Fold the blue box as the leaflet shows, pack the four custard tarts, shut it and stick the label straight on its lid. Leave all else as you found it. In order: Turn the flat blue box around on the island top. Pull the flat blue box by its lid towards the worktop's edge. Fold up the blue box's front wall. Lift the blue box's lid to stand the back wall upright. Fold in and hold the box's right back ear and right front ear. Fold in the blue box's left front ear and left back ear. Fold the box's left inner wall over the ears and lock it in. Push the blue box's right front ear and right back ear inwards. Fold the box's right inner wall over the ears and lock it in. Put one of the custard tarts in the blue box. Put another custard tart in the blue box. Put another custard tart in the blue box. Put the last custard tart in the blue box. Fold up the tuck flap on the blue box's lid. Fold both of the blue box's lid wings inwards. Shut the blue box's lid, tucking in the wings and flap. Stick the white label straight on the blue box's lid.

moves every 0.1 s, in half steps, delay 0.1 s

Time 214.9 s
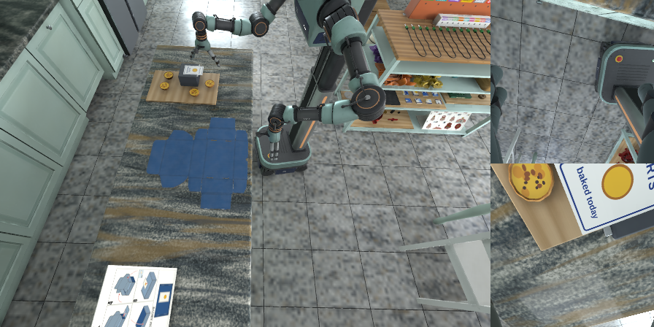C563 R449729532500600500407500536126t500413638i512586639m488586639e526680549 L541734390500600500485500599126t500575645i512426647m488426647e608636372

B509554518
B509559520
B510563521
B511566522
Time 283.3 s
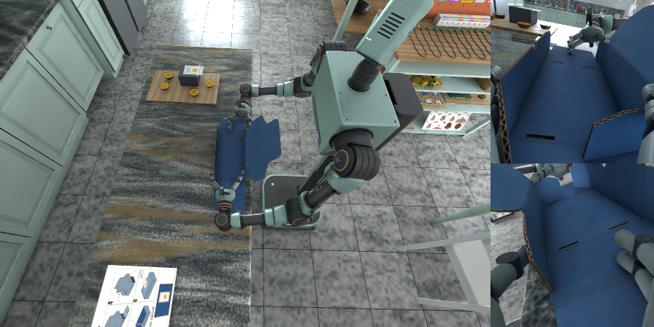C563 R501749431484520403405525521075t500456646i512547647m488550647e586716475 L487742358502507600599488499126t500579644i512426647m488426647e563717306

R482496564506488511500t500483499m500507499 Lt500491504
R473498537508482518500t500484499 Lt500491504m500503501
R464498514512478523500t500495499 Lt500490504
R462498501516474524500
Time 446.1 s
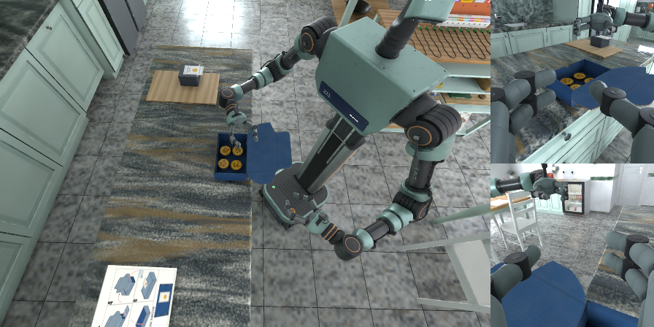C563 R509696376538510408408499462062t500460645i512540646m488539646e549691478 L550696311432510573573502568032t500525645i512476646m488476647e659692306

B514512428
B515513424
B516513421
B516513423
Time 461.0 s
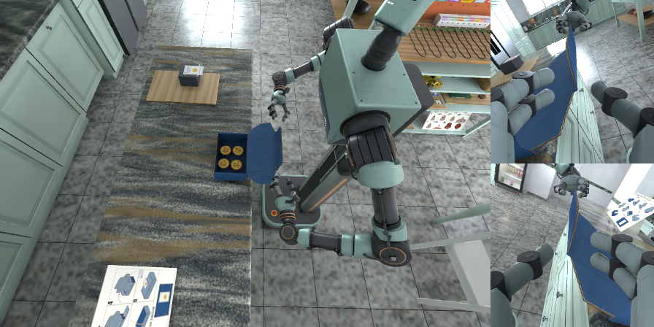C563 R551719427493509401412452502036t500473645i512526646m488526646e624676494 L549719339497509600588547498036t500527646i512475646m488475647e619675270

R487516536508510536500 L486516464494492537500
R482520530508512536500 L482520472491490538500
R480520523510512535500 L479520479493488536500
R477522517510512535500 L476522482491486535500
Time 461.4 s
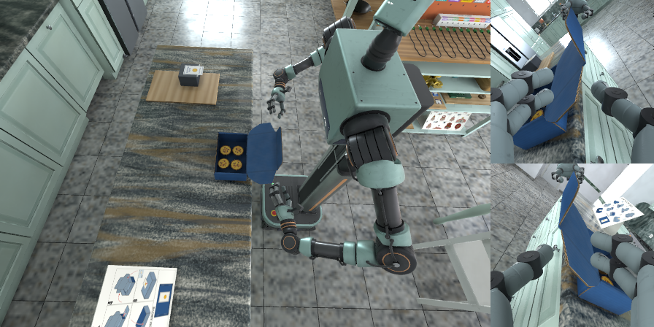C563 R548722435483512402428430504036t500473645i512526646m488526646e623671499 L545722332488512599572570500036t500527646i512474646m488474647e617671265

R476524516511514533500 L475522486491486535500
R473524516511514536500 L475524486490486536500
R476524516512514535500 L473524485490486536500
R476524516511514533500 L475524486490486533500
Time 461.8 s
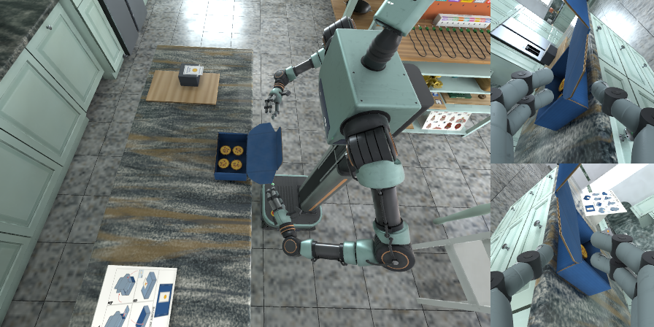C563 R542728439470513405449414504036t500473645i512526646m488526646e624672497 L539727328474513596551586502036t500527646i512474646m488474647e618673267

R474524515511516533500 L475524486490486533500
R475522513509514532500 L476522488491486532500
R485514508506508521500 L485514493496492520500
hold
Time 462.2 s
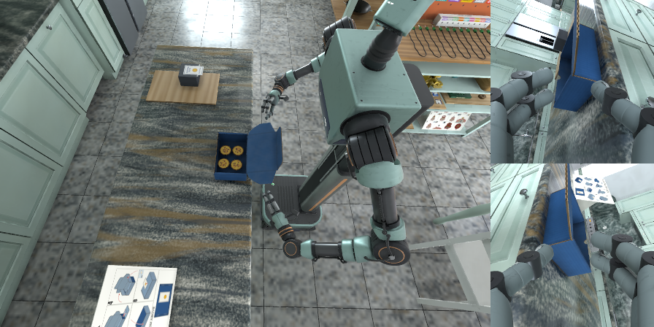C563 R537733442458512410471404501036t500473645i512526646m488526646e624676493 L534732325462512592529596500036t500527646i512474646m488474647e619676271

L500500500499500502500
hold
hold
R504498471500502497500 L501500527503500497500
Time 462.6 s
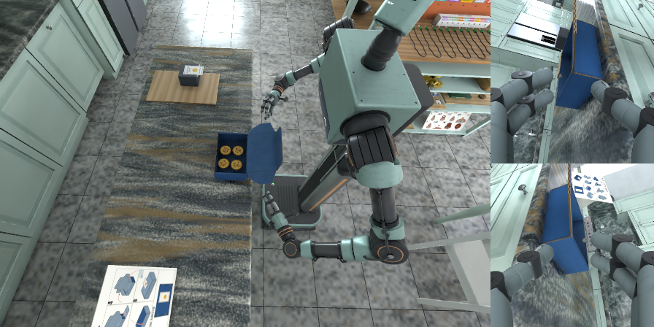C563 R537733442457511410472404501036t500473645i512526646m488526646e624677492 L534733325462512592528596499036t500527646i512474646m488474647e619677271

R504496443 L501500554
R504496434500502497500 L502498562501500496500
R501498440 L503498558
R500498442 L503498555
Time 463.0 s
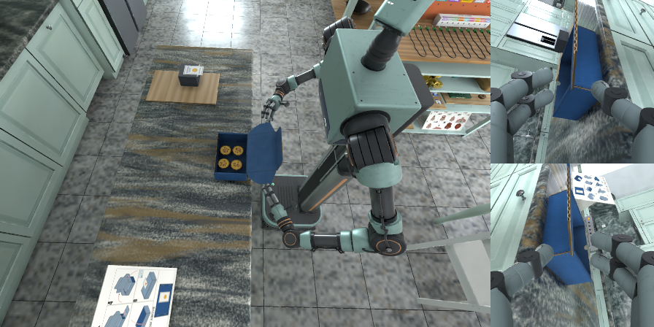C563 R537733431456512411470405501036t500473645i512526646m488526646e627680486 L534733336462511592530595501036t500527646i512474646m488474647e621681277

R498498451 L501498548
R498498469 L499496531
hold
hold
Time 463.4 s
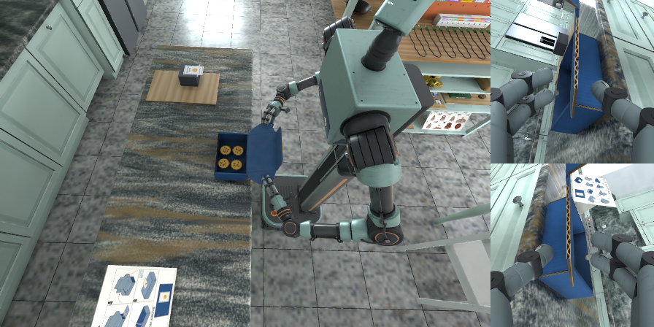C563 R537732422456512411470405501036t500473645i512526646m488526646e630684478 L534732344462511592530595501036t500527646i512474646m488474647e624685285

hold
Rt500505500i500495500m500496500 Lt500495500i500505500m500505500
L500500500
Rm500496500 Lt500495500m500505500
Rt500505500i500495500m500496500 Lt500495500i500505500m500505500
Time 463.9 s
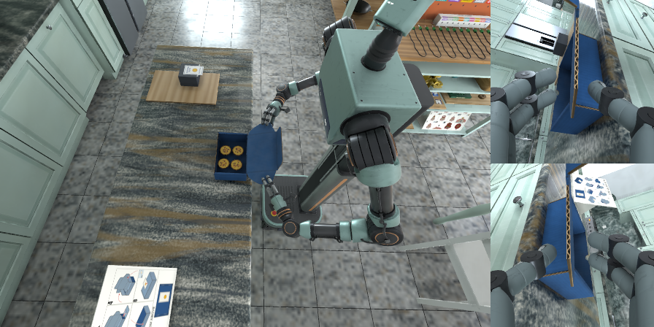C563 R537732422456512411470405501029t500477645i512522646m488523646e630684478 L534733344462512592530595500029t500523646i512478646m488478647e624685285

Rt500505500i500495500m500496500 Lt500495500i500504500m500505500
Rm500496500 Lt500495500i500504500m500505500
Rt500505500i500495500m500496500 Lt500495500i500505500m500505500
Rt500505500i500495500m500496500 Lt500495500m500505500
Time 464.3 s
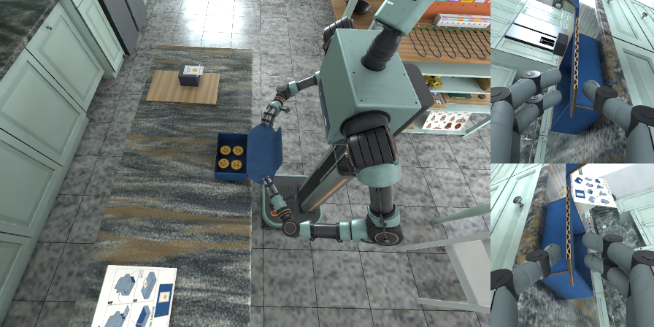C563 R537732422456512411470405501019t500482645i512517646m488519646e630684478 L534733344462512592530595500018t500518645i512482646m488483647e624685285

Ri500495500m500496500 Lt500495500i500504500m500505500
Rt500505500i500495500m500496500 Lt500495500i500505500m500505500
Rt500505500i500495500m500496500 Lt500495500m500505500
Ri500495500m500496500 Lt500495500i500505500m500505500
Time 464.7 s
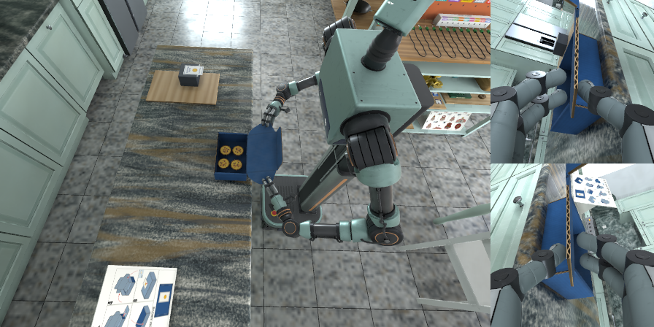C563 R537732422456512411470405501009t500487645i512512647m488514646e630684478 L534732344462512592530595500007t500512646i512487646m488488647e624685285

Rt500505500i500495500m500496500 Lt500495500i500505500m500505500
Rt500505500i500495500m500496500 Lt500495500i500505500m500505500
Rt500500501i500500499m500496500 Lt500500499i500505500m500501500
Rt500499500i500500499m500496500 Lt500495498i500503499m500504498
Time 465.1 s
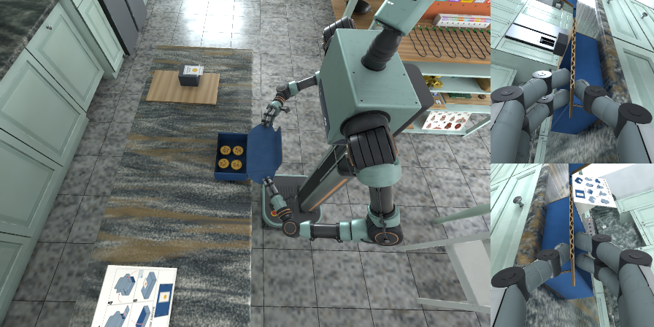C563 R537732422456512411470405501001t500491646i512509647m488510646e630684478 L534732344462512592530595500000t500508646i512491647m488492647e624685285

Rm500495500 Lt500486493i500509496m500511495
Rt500503499i500499500m500500499 Lt500478488i500514492m500517492
Rt500512495i500493497m500495497 Lt500477486i500516491m500518490
Rt500520490i500487494m500489494 Lt500477487i500517492m500519491
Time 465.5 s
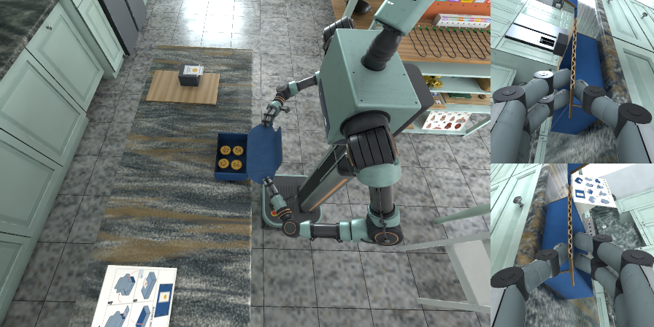C563 R537732422456512411470405501001t500491646i512509647m488508647e630684478 L534732344462512592530595500000t500507645i512493646m488493647e624685285

Rt500523486i500482491m500483491
Rt500522487
Rt500521488m500483492 Li500517492
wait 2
R500490497514494499500 L499490502486504501500
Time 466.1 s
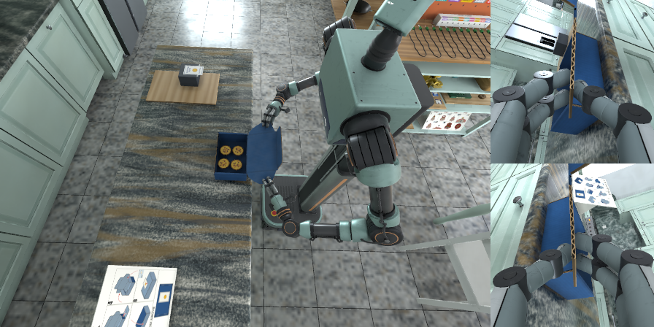C563 R537732422457512411470405501000t500494645i512508646m488508646e630684478 L534732344462511592530595501000t500507645i512492646m488493647e624685285

R497482495530490499500 L495480503470510501500
R492476493535488499500 L493476508465512501500
R492476491535488499500 L494476510465512501500
R493476486535488499500 L494476513465512501500
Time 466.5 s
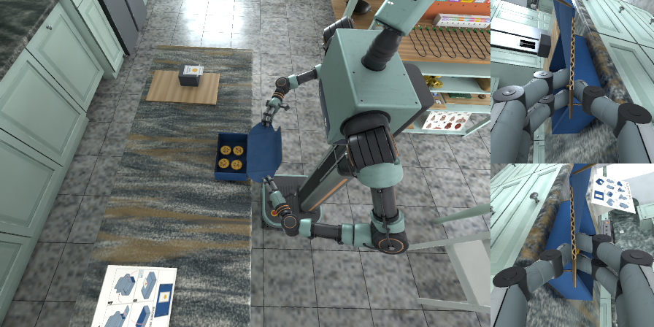C563 R536730422463531412470407480000t500494645i512508646m488507646e629680484 L533730345468530590529594480000t500507645i512492646m488493647e623681279

R493476483535488499500 L494476516462512501500
R493476481535488499500 L496476520465512501500
R494478476534488500500 L495476524465512501500
R494478474534490500500 L495478527465512501500
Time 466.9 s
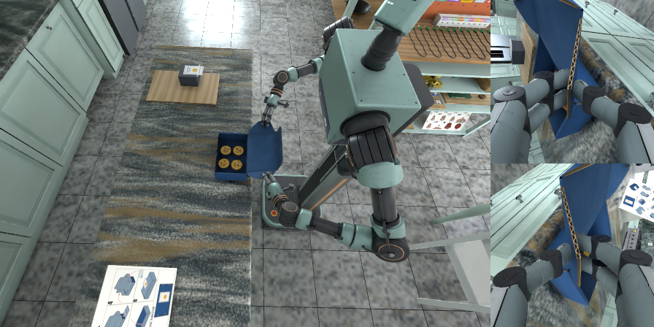C563 R535726420471553421472416453000t500494645i512507646m488509646e627678489 L532725347475553581525584453000t500507645i512493646m488492647e620678273

R492480469534490500500t500520489m500480490 L494480532467510501500
R492482467530492499500 L496484536470508501500t500479488i500515492m500521489
R492484467525494498500 L496488536473508501500
R496490478515496497500t500519490m500476488 L497494521484504497500t500480489m500524487
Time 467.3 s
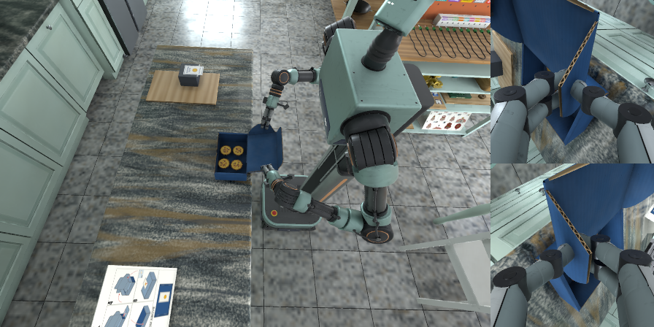C563 R534723414475571434477430433000t500494644i512507646m488512648e625689473 L531722352479570568519571432000t500506644i512494646m488490648e619689287

R496494486 L498498511
hold
hold
R498492487494502500500t500515493i500488495m500481491 L502498510t500485493i500512494m500521490
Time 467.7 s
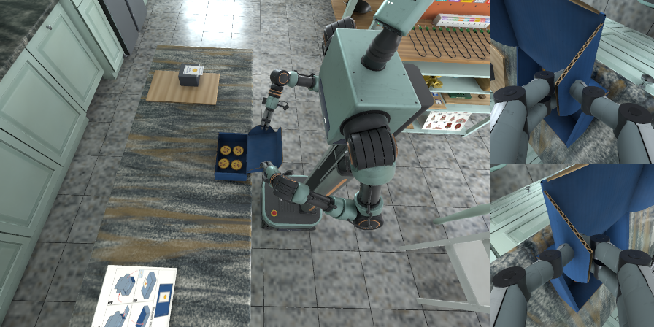C563 R533722413477575438477434428000t500494644i512506646m488512648e623695461 L531721354481574564519567428000t500506644i512493646m488489648e617694299

R496488483493502499500t500505498i500496498m500493497 L501494514506498500500t500495498i500504498m500507497
R496488480493502499500t500499500i500501500m500501500 L498490517t500501500i500499500m500499500
R497488479492502501500t500498500i500502500m500502500 L500488518507498498500t500502500i500498500m500498500
R499486480492504501500t500499499i500503499m500502499 L500488518508498499500t500502500i500497500m500498499
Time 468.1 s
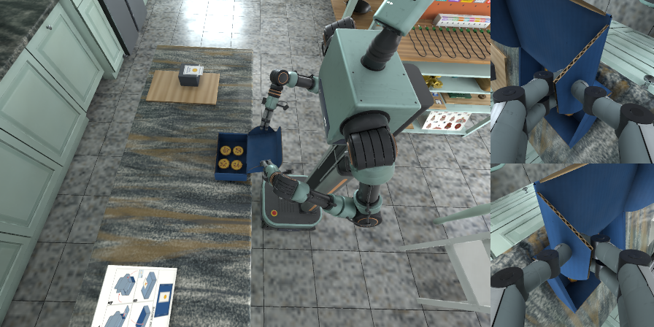C563 R533720411477574437477433430004t500489645i512507647m488514649e623696459 L531720355481574565519567429003t500508645i512492647m488485649e617695301

R499486483t500500499i500504500m500502499 L498488517t500502500i500496500m500498499
R499486486494502500500t500492499i500513500m500509498 L500488516506498500500t500510499i500487499m500492497
R499488486493500499500t500484498i500518500m500516497 L500488516506498500500t500519499i500480499m500486496
R497490485492502501500t500484498m500514498 L500490516507498501500t500520499i500481499
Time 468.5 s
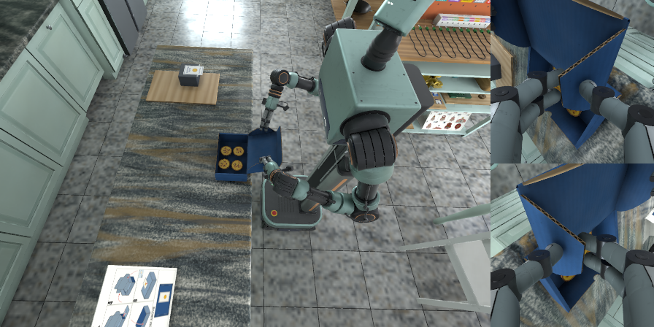C563 R532718409476572435476431432020t500480646i512515646m488520648e622697454 L530718358480572567520570431018t500518645i512484646m488480648e617697305

R497490485492502501500t500487498i500510500m500507499 L500492516508498499500t500518499i500490500m500493499
R499492486490502499500t500493499m500501500 L500494516510498498500t500511499m500499500
R499496483487502500500m500498500 L500496516513498498500t500506500i500501501
R499498483484502500500t500502500 L500498516514498499500t500502501
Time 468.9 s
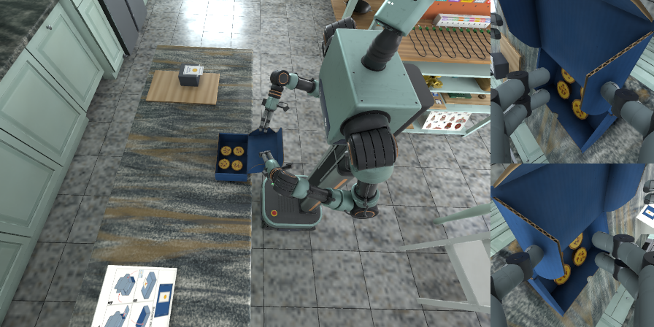C563 R532716406476568431475427437049t500462644i512527646m488530646e622697451 L530716361480568571521574436050t500538644i512471646m488470646e617697309

R497496485487504500500t500505500 L500498516514496499500t500498501i500501500
R499498489490502499500t500508500 Lt500495501
R501500496t500509500 L500498503506500500500t500492501
R502500513487500500500t500508500 L500500487514500499500t500491501
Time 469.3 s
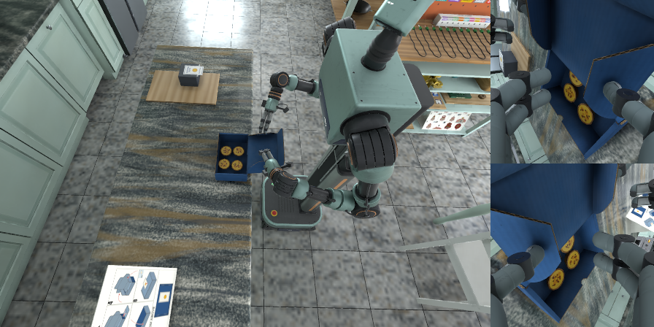C563 R531716403475562426474422443046t500465644i512527646m488529646e623697451 L530716363479563575523578442050t500539645i512472646m488471646e619697309

R504500530477502499500t500507500 L501500472523498498500t500491500
R504500541470502498500t500505501 L501500459530496496500t500492500
R505502549466504497500 L501502453534496495500
R504506556463504497500 L502506446536496494500
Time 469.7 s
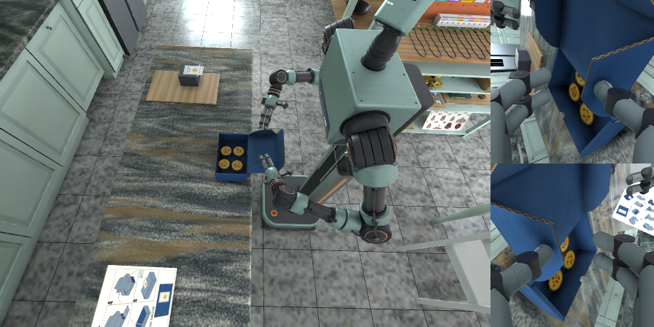C563 R532716409475550417472414457038t500473645i512528646m488529646e624690474 L530715357480550584525586456041t500530646i512472646m488471646e618689287

R505512562462504499500 L501512438539496497500
R504520559462504499500t500498500 L501520440538496499500t500501500
R507532553462504499500t500497500 L503532447537498497500
R509542539466502500500 L507542461534500498500t500502500
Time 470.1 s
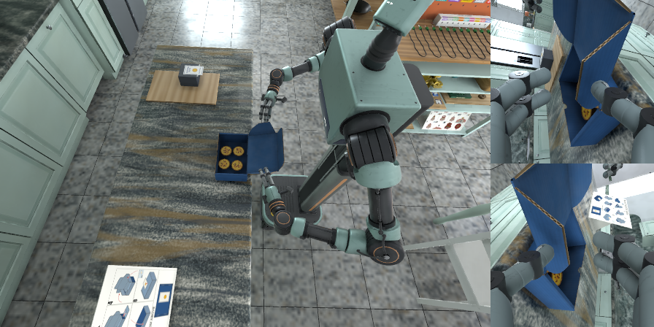C563 R533719422473526407469406483038t500473645i512528646m488529646e622678492 L530719344479526594529594481039t500528646i512472646m488471646e616678271

R510556519470498501500 L511554481530502499500
R511556502477496502500 L511556496523502498500
R507532495 L507534504511502499500
hold
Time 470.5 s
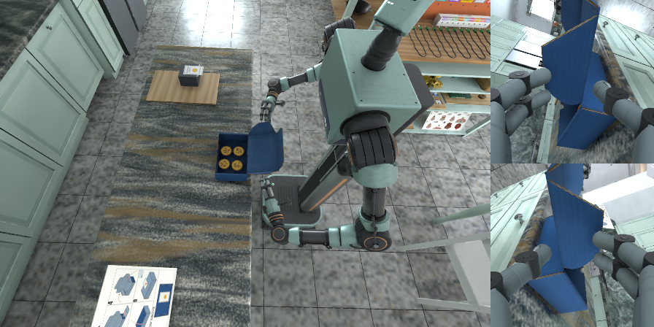C563 R535729425474507404470405501040t500471645i512528646m488529646e620687482 L532729341479507598530595499041t500529646i512472646m488471646e614687281

hold
hold
R504500480502500501500 L504498520499500502500
R504500461500500503500 L507498538500500503500
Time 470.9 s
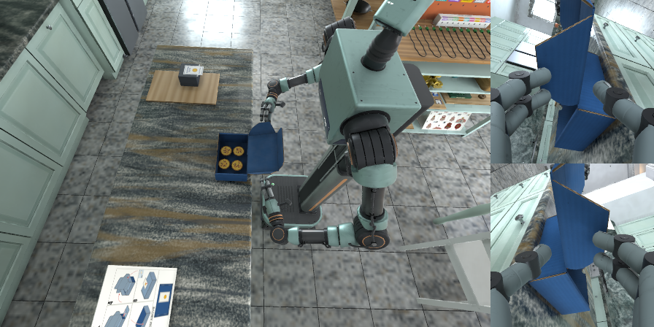C563 R535730425474507404470405501040t500471645i512528646m488529646e620688481 L532730341480507598530595499041t500529646i512472646m488471646e614688282

R502496452 L505496544500500503500
R501494456499500502500 L503494539
R500494457 L503494539
R498494459i500501501 L502496541
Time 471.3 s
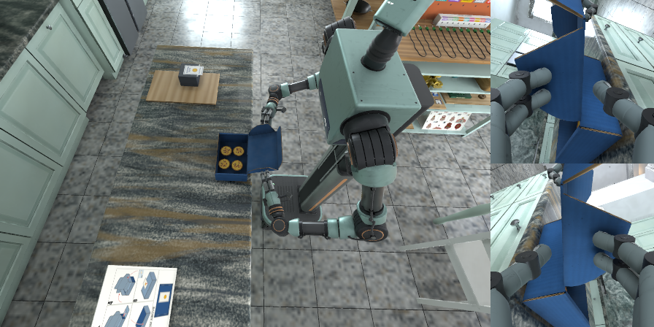C563 R535729415474506404472404501040t500471645i512527646m488529646e622691474 L533729350480507598528596499040t500529646i512472646m488471646e616691289

R500496460 L500498540i500499501
R500498460i500502501 L503498537
R501500474i500502501 L503498524
hold
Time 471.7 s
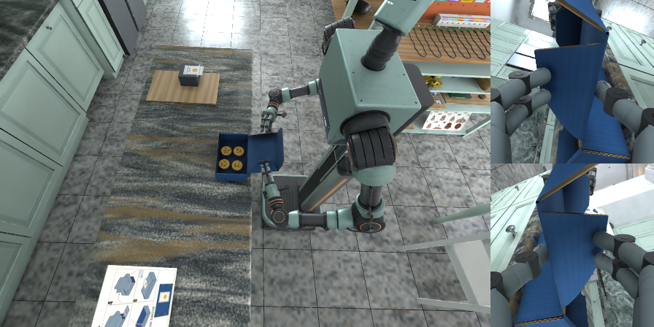C563 R535729407474506404472404502041t500471645i512528647m488529646e623694465 L533729358480507598528596499041t500529646i512471647m488471646e618693296

R500500500
hold
Ri500499499
Li500501500
R500500497t500505500m500496500 L500500503t500495500m500504501
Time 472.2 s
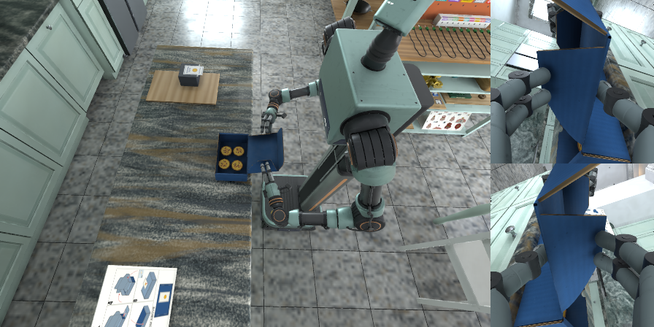C563 R535729407474506404472404501042t500471645i512530647m488529646e623694464 L533729358480507598528596499041t500530646i512471647m488471646e618694297

R502502494i500499500 L500504506t500499500
R502504491t500502500m500496500 L502506510m500504500
R502504491t500498500m500496500 L502504510m500505500
R501504490m500496500 L502504510t500501500m500506500
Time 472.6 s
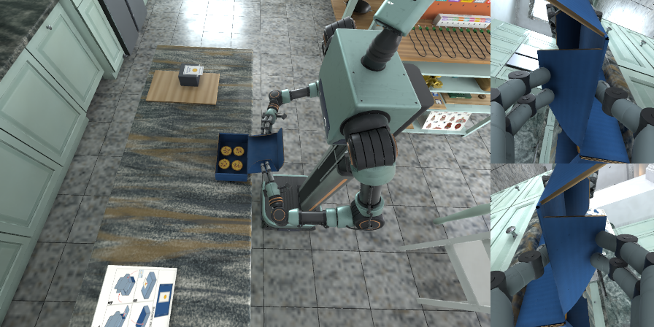C563 R535730406474506404472404501037t500473646i512530647m488525646e623694463 L533730360480507598528596499038t500528646i512471647m488475647e618694298

R502506491m500496500 L503506508
R502506491t500504499i500498499m500499500 L502506510t500499500m500501500
R501504490t500508498i500496499m500498499 L502506510t500493499i500504499m500503499
R501504490 L502506510i500505499
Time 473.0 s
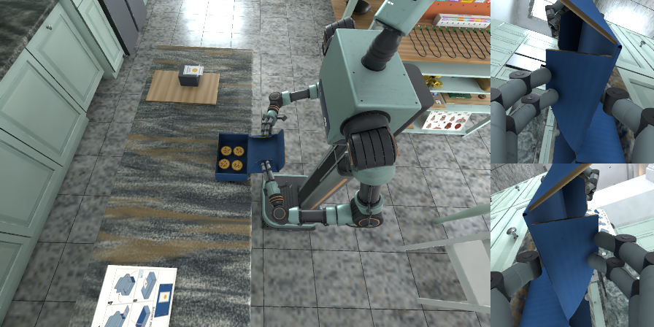C563 R536731404474506404472404501036t500473645i512528646m488522646e623695461 L534731361480507598528596499036t500529646i512472647m488479647e618695301

R502504491m500497499 L502506510i500504499
R504504490t500504500i500497500m500495500 L502504510t500496499i500504500m500506499
R502504489t500504499i500496499m500494499 L503504508t500497499i500504499
R502504491t500505499i500496499m500494499 L503504505t500496499
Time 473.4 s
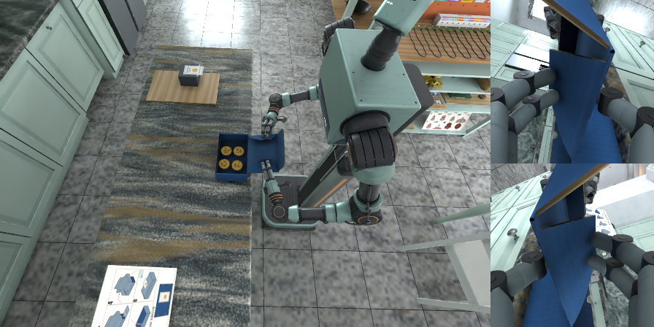C563 R536732402474506404472404501028t500478644i512525646m488521646e623695459 L534732363480507598528596499027t500522645i512477646m488480646e618695303

Rt500506499i500495499m500494499 Lm500504499
Rt500506499i500496500 Li500502500
Rt500507499i500495500m500494499 Lt500497499i500502500m500505499
Rt500507498i500495499m500492498 Lt500496499i500503500m500506499
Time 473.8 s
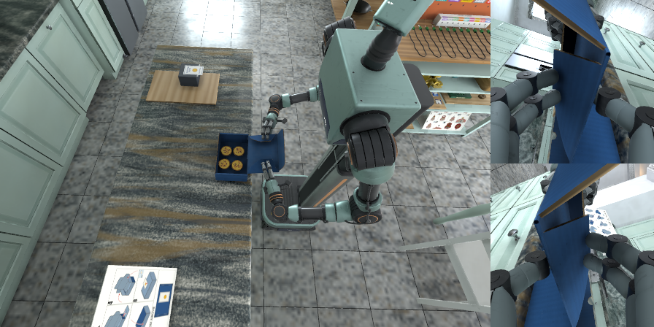C563 R536733401474507404472404501020t500482644i512520645m488518645e623696457 L534733364480507598528596499022t500520644i512479645m488482646e618696304

R500496500501500498500t500508498i500495499m500491498 L500496500501500498500t500496499i500503499m500507498
R496486499500500484500t500509497i500494498m500490497 L496486502500500484500t500495499i500504499m500508498
R490476499499500470500t500509497i500495499m500491497 L492476501499500470500t500495499i500505499m500508497
R486470501500500463500t500509497i500494499m500491497 L487472500497500463500t500495499m500509498
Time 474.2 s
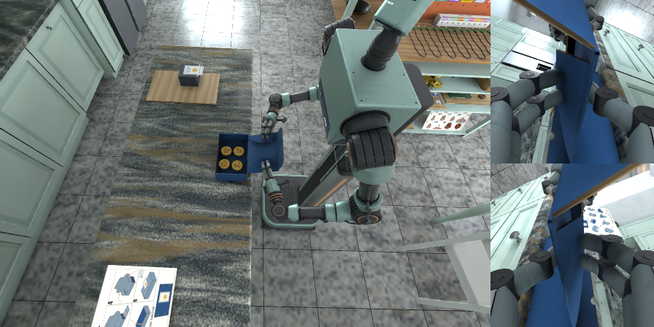C563 R535731401475509404464407501010t500486643i512515644m488513645e623696458 L534731364480508598536593499016t500516643i512482645m488485646e618696304

R485470503499500462500t500509497i500495499m500491497 L484472500499500462500t500495498i500505499m500509497
R483472501499500462500t500510497i500495499m500491497 L483474501499500462500t500494498i500505499m500509497
R480474501499500462500t500510497i500494499m500490497 L482474500499500462500t500494498i500506499m500509497
R480474501499500462500i500494498 L480474499499500462500t500493498i500505499m500509497
